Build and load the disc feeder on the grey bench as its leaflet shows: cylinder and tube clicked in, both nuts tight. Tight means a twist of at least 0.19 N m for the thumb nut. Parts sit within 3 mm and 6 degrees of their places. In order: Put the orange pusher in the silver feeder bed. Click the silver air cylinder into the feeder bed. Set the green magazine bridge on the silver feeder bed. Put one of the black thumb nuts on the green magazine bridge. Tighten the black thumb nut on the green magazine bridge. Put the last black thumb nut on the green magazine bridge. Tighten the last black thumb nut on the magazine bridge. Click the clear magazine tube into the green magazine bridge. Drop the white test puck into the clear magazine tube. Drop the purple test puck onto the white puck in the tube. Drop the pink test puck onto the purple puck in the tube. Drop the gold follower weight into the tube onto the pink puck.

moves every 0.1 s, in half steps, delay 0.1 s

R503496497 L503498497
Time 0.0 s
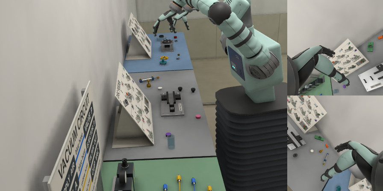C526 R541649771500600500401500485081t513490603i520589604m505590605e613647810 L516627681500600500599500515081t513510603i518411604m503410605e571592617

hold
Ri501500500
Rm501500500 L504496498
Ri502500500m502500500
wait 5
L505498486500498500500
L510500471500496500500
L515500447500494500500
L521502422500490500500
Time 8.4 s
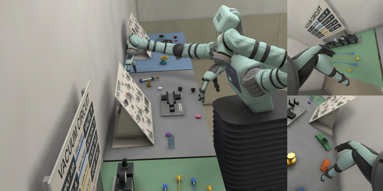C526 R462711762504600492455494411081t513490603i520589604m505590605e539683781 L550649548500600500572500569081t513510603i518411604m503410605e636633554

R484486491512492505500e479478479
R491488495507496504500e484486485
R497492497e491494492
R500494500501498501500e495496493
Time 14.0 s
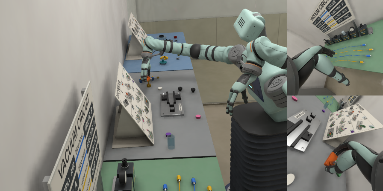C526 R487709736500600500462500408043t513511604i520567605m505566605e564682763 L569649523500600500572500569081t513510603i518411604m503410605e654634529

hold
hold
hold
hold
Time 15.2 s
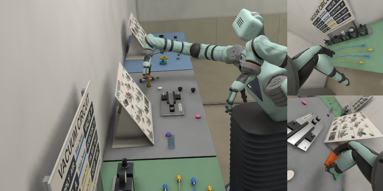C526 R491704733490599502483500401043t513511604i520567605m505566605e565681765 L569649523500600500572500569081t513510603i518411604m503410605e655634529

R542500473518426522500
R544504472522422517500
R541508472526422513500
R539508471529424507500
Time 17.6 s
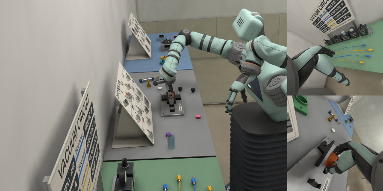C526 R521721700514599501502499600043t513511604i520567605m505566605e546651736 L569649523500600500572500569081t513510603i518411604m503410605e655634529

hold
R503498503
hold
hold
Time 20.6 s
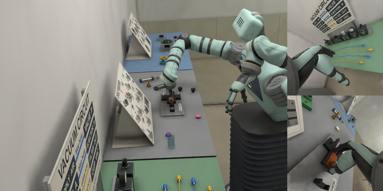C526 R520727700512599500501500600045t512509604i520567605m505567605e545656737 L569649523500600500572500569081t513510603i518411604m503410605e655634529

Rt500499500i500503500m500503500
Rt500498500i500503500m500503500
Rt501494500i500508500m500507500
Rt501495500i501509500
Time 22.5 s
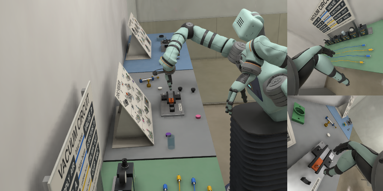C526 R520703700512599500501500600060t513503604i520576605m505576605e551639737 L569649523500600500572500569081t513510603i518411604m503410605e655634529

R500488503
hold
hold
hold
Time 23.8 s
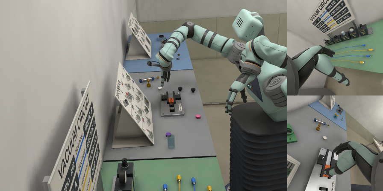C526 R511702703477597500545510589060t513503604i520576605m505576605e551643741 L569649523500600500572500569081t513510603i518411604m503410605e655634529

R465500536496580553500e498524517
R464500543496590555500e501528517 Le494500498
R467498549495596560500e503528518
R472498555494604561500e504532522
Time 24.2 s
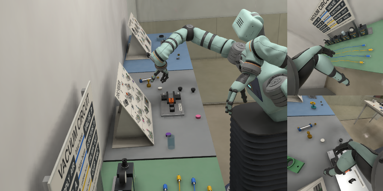C526 R501702712447581523580539546060t513503604i520576605m505576605e552648745 L569649523500600500572500569081t513510603i518411604m503410605e655634529

R478502558494610561500e507534525
R482504562494616561500e507530522
R485504565492620563500e508524521
R490506566492622563500e511526523
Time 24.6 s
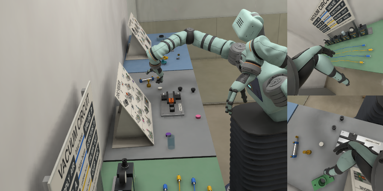C526 R496702727453558567561576477060t513503604i520576605m505576605e554655751 L569649523500600500572500569081t513510603i518411604m503410605e655634529

R494510564492624563500e511530523
R497514564490626563500e513530525
R494512564490626563500e514524523
R492512563491624561500e514520520
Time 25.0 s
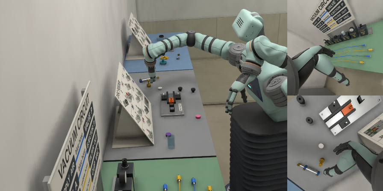C526 R496705742505553585479583449060t513503604i520576605m505576605e557660756 L569649523500600500572500569081t513510603i518411604m503410605e655634529

R491514561489620560500e518518522
R488510562489616560500e518522522
R487508563491610559500e515518519
R485506565492604557500e518516519
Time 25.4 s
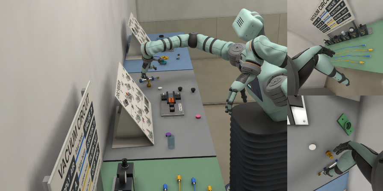C526 R494709754545571554417555496060t513503604i520576605m505576605e562664761 L569649523500600500572500569081t513510603i518411604m503410605e655634529

R484500566493596556500e515512516
R485498565493588553500e516508515
R488496562493582550500e515510513
R491492559496574547500e513512512
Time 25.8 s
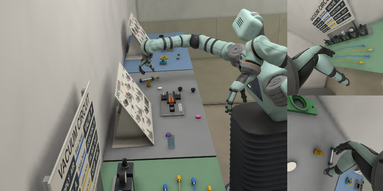C526 R490710768537591517420522556060t513503604i520576605m505576605e566666765 L569649523500600500572500569081t513510603i518411604m503410605e655634529

R493490556498564541500
R496490550498554536500
R497490543498544530500
R499490534499534526500
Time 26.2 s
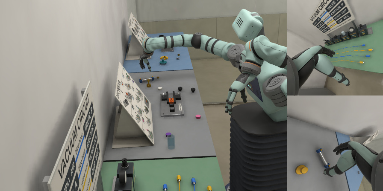C526 R487709778515599503448506585060t513503604i520576605m505576605e568666767 L569649523500600500572500569081t513510603i518411604m503410605e655634529

R502492525500526518500e503510503
R501494517499516513500
hold
R501496501501502501500
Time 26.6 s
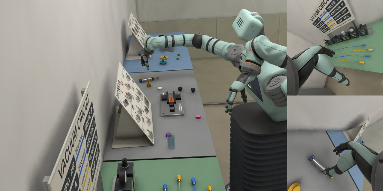C526 R486708784501600500466501594060t513503604i520576605m505576605e569667768 L569649523500600500572500569081t513510603i518411604m503410605e655634529

hold
R503496497500500500500
hold
R503502500t500506500i500494500m500494500
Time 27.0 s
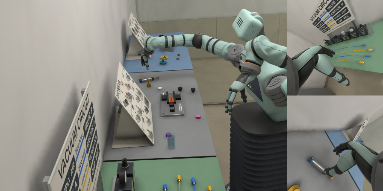C526 R486708784500600500467500594060t513503604i520576605m505576605e569667768 L569649523500600500572500569081t513510603i518411604m503410605e655634529

R503512500t500512500i500489500m500489500
R503522500t500513500i500488500m500488500
R503528500t500503500i500499500m500499500
R503532497t500507499i500497499m500497499
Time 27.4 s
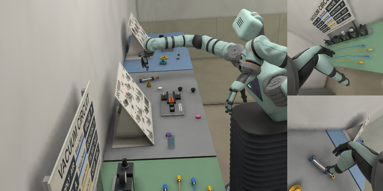C526 R486712784500600500467500594039t513514604i520565605m505565605e569669768 L569649523500600500572500569081t513510603i518411604m503410605e655634529

R503532497t500502500i500497500m500497500
R503532500t500500501i500498500m500498500
R503532500t500505500i500497500m500497500
R504534498t500501500i500498500
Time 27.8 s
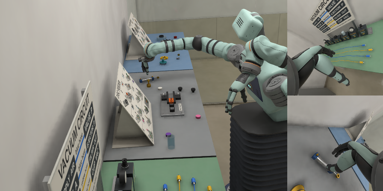C526 R486720784500600500467500594035t513515605i520563605m505563605e569672768 L569649523500600500572500569081t513510603i518411604m503410605e655634529

R503536500t500505499i500497500m500497500
R503534500t500501500i500499500
R503528500t500504500i500496500m500496500
R501518499i500496500m500495500
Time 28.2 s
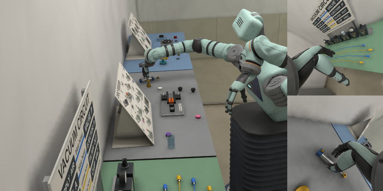C526 R486728784500600500467500594029t513519604i520561605m505560605e569675768 L569649523500600500572500569081t513510603i518411604m503410605e655634529

Rt500504500i500496500
R503500500t500504500i500496500m500495500
Rt500504500i500496500m500495500
R503496500t500504500i500496500m500495500
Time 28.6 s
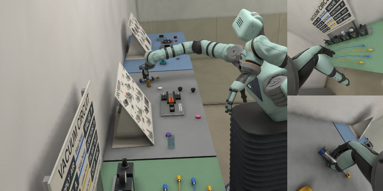C526 R486730784500600500467500594020t513523604i520556605m505555605e569675768 L569649523500600500572500569081t513510603i518411604m503410605e655634529

Rt500501500i500496500m500495500
Rt500499500i500495500m500501500
Rt500504499i500499500m500498499
Rt501511497i499498499m500496498
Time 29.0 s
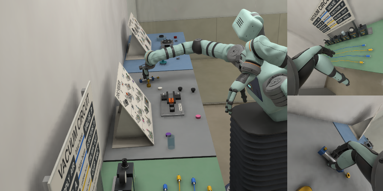C526 R486730784500600500467500594016t513524605i520552606m505552606e569675768 L569649523500600500572500569081t513510603i518411604m503410605e655634529

Rt501517495i499495498m500492497
Rt501517494i499493497
Rt501516495i499492497m499492496
hold
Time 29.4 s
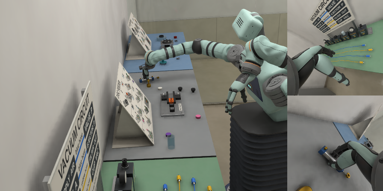C526 R486730784500600500467500594013t513527604i520552605m506552605e569675768 L569649523500600500572500569081t513510603i518411604m503410605e655634529

R503494497
Rm500492497
hold
hold
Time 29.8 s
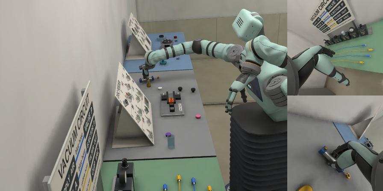C526 R486730783500600500467500594013t513526604i520552605m505551605e569675768 L569649523500600500572500569081t513510603i518411604m503410605e655634529

R503482500
R504464496500498500500
R508440485499494501500
R512420468500490500500
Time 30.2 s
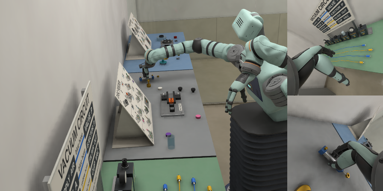C526 R487725783500600500465500594013t513526604i520552605m506552605e571672769 L569649523500600500572500569081t513510603i518411604m503410605e655634529

R523422435500480500500
R531436405500470500500
R536462387499464499500
R540484380499460499500
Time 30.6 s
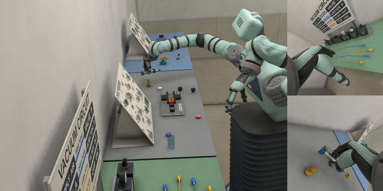C526 R492711767499600501450499586013t513527604i520552605m506552605e576664772 L569649523500600500572500569081t513510603i518411604m503410605e655634529

R541494376499458499500
R541496379499460499500
R541498379497460497500
R541498376497460497500
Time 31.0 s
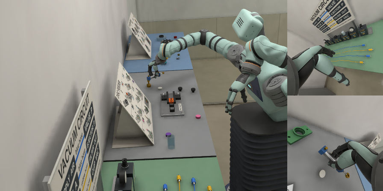C526 R499710744499600501429499570013t513526604i520552605m506552605e577663773 L569649523500600500572500569081t513510603i518411604m503410605e655634529

R541498376499460499500e469512483
R541498376499458499500e460514475
R541498376499458499500
R541498376499460499500
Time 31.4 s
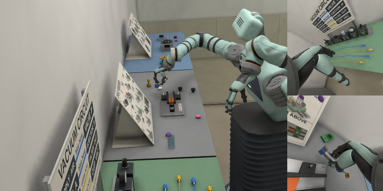C526 R508710717500600501411499545013t513527604i520552605m506552605e571665769 L569649523500600500572500569081t513510603i518411604m503410605e655634529

R541500376499460499500
R541506379499460499500
R536516393499464499500
R530524412497470500500
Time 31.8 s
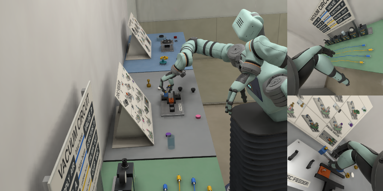C526 R518712687500600501401500513013t513526604i520552605m506552605e556673756 L569649523500600500572500569081t513510603i518411604m503410605e655634529

R521526446497482500500
R511524478499492499500
R505514494
hold
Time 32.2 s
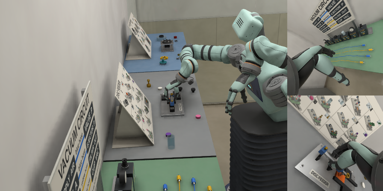C526 R521718677500600500400500501013t513526604i520552605m506552605e553678751 L569649523500600500572500569081t513510603i518411604m503410605e655634529

hold
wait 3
R501498501
hold
R503498503
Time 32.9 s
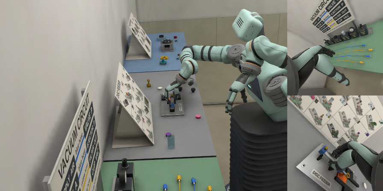C526 R521718677501600500400501501013t513526604i520552605m506552605e553678751 L569649523500600500572500569081t513510603i518411604m503410605e655634529

hold
R501496501
hold
R501498501501500501500
R501500501
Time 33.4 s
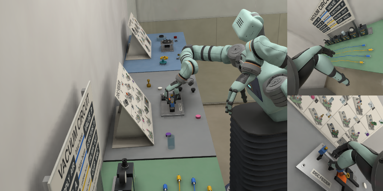C526 R521719677500600501400500501013t513526604i520552605m506552605e553678751 L569649523500600500572500569081t513510603i518411604m503410605e655634529

R500500500503500503500
R500500500
R501500501503500503500
R501500501
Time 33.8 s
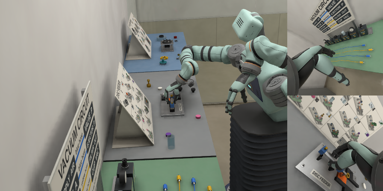C526 R521719677499600503400499501013t513526604i520552605m506552605e552679750 L569649523500600500572500569081t513510603i518411604m503410605e655634529

R501500501
R501502501
R501504501
R501504501
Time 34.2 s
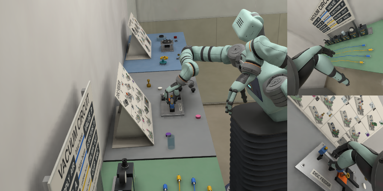C526 R520720677498600503400498501013t513526604i520552605m506552605e552679750 L569649523500600500572500569081t513510603i518411604m503410605e655634529

R501506501
R501506501
R503506500
R503508500
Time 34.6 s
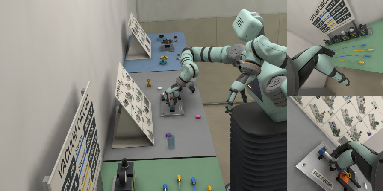C526 R520723677498600503400498501013t513526604i520552605m506551605e552681750 L569649523500600500572500569081t513510603i518411604m503410605e655634529

R501508501
R501506501
hold
hold
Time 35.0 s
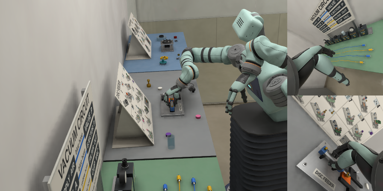C526 R520724677498600503400498501012t513527604i520552605m506552605e552682750 L569649523500600500572500569081t513510603i518411604m503410605e655634529

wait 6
R501496501t501510497i500496499m499494497
R501494501t500502500i500499500m500499500
R501488501499500499500t500499500i500501500m500501500
R501484501t500499500i500501500m500501500
R501478501496500499500t500499500i500502500m500502500
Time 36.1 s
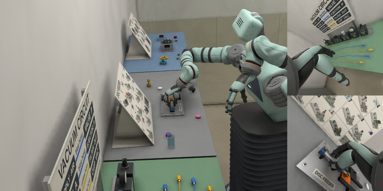C526 R520724677499600502400499501015t513525605i520553605m506553606e553682750 L569649523500600500572500569081t513510603i518411604m503410605e655634529

R501474501t500504499i500499500m500498499
R503480503t501510498i499496499m500494498
R501488501t501515496i499493498m499492497
Rt500502500i500497500m500496500
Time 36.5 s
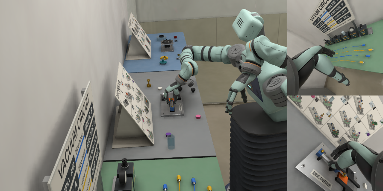C526 R520719677500600501400500501008t513530603i520551605m505550604e553679751 L569649523500600500572500569081t513510603i518411604m503410605e655634529

R501500501t499499502i501498501m500498501
Rt499497502m500498501
R503500500t500501501i500496501m500496501
R503502500t500504500i500495500m500496500
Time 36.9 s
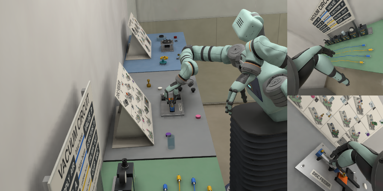C526 R520719677500600501400500501003t513532604i520549605m505547605e553679751 L569649523500600500572500569081t513510603i518411604m503410605e655634529

R501506501t500504500i500494500m500496500
R501508501t500503499i499497499m500498499
R503512503t501509497i498495498m500496498
R503516503499500499500t501515494i498492496m499493497
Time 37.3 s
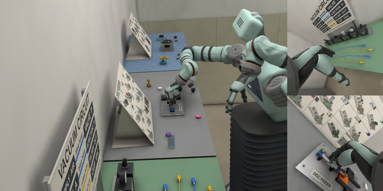C526 R520720677499600501400499501000t513535604i520543606m505542604e553680751 L569649523500600500572500569081t513510603i518411604m503410605e655634529

R504518501
R504522501t501509497i500498499m500496500
R504524504t501507498i500500499m501497500
hold
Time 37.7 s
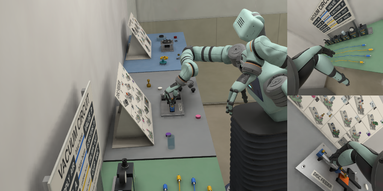C526 R520721677499600500400499501000t512535604i519539604m505542604e553680751 L569649523500600500572500569081t513510603i518411604m503410605e654634529

hold
hold
R504514501
R504506501t501506498i500502501
R504498501t501501499i501506501m500503501
